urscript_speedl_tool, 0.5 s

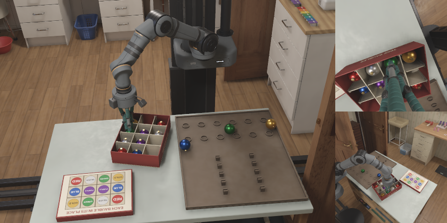R -218 1098 1328, 0 100 0, -22 0 98, 9. Base. Camera 1164, -3 61 79, 100 4 0

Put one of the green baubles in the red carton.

speedl(in_tool([0.000, 0.000, 0.000, 0.00, 0.00, 0.00]), a=5)
rq_move(211)
set_base([0.000, 0.000, 0.000])
